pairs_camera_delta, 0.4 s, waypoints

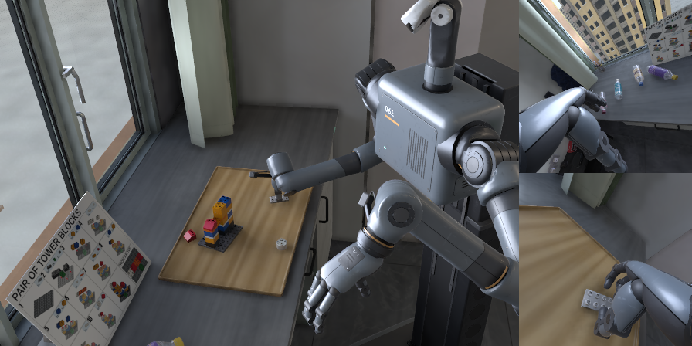R 71 76 1999, 6 82 57, 12 -57 81, 20, tips 17 21 107, 26 72 109, 6 44 75, -13 40 67. L 145 238 1065, 7 81 58, 91 -29 31, 96, tips 17 13 122, 29 -106 123, 6 -107 125, -18 -107 121. Base. Camera 1240, -7 -82 -58

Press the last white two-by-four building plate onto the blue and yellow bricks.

R: position x=+1 y=+6 z=+5 rotation rx=+0.1 ry=-0.1 rz=-0.1 grip=-7 thumb thumb_x=+0 thumb_y=+5 thumb_z=+0 index index_x=-1 index_y=-5 index_z=+0 middle middle_x=+0 middle_y=+0 middle_z=+0 ring ring_x=+0 ring_y=+0 ring_z=+0 | L: position x=+0 y=+0 z=+0 | base forward=+0 left=+0 turn_left=+0.0
